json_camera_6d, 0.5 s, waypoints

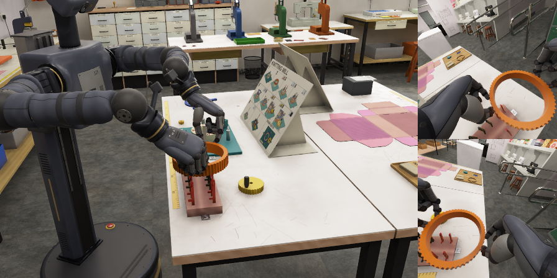R -36 70 878, 11 72 69, 97 8 -24, 7, tips 13 31 123, 16 63 125, 6 44 72, -9 41 64, -21 39 59. L -2 8 1014, -4 100 9, -98 -6 20, 8, tips 12 -31 124, 15 -64 125, 7 -44 73, -9 -40 64, -21 -40 58. Base. Camera 629, -3 -91 -41
{"right": {"position": [-0.036, 0.070, 0.878], "rotation": [0.227, -0.691, 0.686, 0.967, 0.078, -0.241], "gripper": 0.007, "thumb": [0.013, 0.031, 0.123], "index": [0.016, 0.063, 0.125], "middle": [0.006, 0.044, 0.072], "ring": [-0.009, 0.041, 0.064], "little": [-0.021, 0.039, 0.059]}, "left": {"position": [-0.002, 0.008, 1.014], "rotation": [-0.207, 0.078, -0.975, -0.978, -0.057, 0.203], "gripper": 0.008, "thumb": [0.012, -0.031, 0.124], "index": [0.015, -0.064, 0.125], "middle": [0.007, -0.044, 0.073], "ring": [-0.009, -0.040, 0.064], "little": [-0.021, -0.040, 0.058]}, "base": [0.000, 0.000, 0.000]}

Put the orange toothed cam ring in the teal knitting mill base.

{"right": {"position": [-0.036, 0.068, 0.880], "rotation": [0.224, -0.692, 0.686, 0.968, 0.075, -0.240], "gripper": 0.008, "thumb": [0.015, 0.031, 0.124], "index": [0.016, 0.063, 0.126], "middle": [0.006, 0.044, 0.072], "ring": [-0.010, 0.041, 0.064], "little": [-0.021, 0.039, 0.058]}, "left": {"position": [-0.004, 0.007, 1.012], "rotation": [-0.204, 0.071, -0.976, -0.978, -0.057, 0.201], "gripper": 0.008, "thumb": [0.015, -0.032, 0.124], "index": [0.016, -0.063, 0.125], "middle": [0.006, -0.044, 0.072], "ring": [-0.010, -0.040, 0.064], "little": [-0.021, -0.040, 0.058]}, "base": [0.000, 0.000, 0.243]}
